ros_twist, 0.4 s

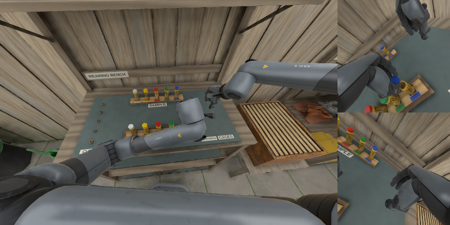R 540 -193 170, 0 1 -100, 100 9 0, 38, tips 17 19 124, 26 74 125, 6 74 125, -13 40 66. L 455 -60 147, 0 0 -100, -100 -8 0, 20, tips 17 -27 123, 25 -63 125, 6 -64 124, -13 -42 57. Base. Head 3 53. Camera 124 3 621, 60 3 -80, 5 -100 0

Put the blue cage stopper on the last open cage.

right_twist: {linear: {x: 0.000, y: 0.000, z: 0.000}, angular: {x: 0.00, y: 0.00, z: 0.00}}
right_gripper: {position: 0.038}
right_thumb: {thumb_x: 0.000, thumb_y: 0.000, thumb_z: 0.000}
right_index: {index_x: 0.000, index_y: 0.000, index_z: 0.000}
right_middle: {middle_x: 0.000, middle_y: 0.000, middle_z: 0.000}
right_ring: {ring_x: 0.000, ring_y: 0.000, ring_z: 0.000}
left_twist: {linear: {x: -0.003, y: -0.010, z: -0.006}, angular: {x: 0.00, y: 0.00, z: 0.00}}
left_gripper: {position: 0.005}
left_thumb: {thumb_x: 0.000, thumb_y: 0.000, thumb_z: 0.000}
left_index: {index_x: 0.000, index_y: 0.000, index_z: 0.000}
left_middle: {middle_x: 0.000, middle_y: 0.000, middle_z: 0.000}
left_ring: {ring_x: 0.000, ring_y: 0.000, ring_z: 0.000}
cmd_vel: {linear: {x: 0.000, y: 0.000}, angular: {z: 0.000}}
head: {pan: 0.00, tilt: 0.00}
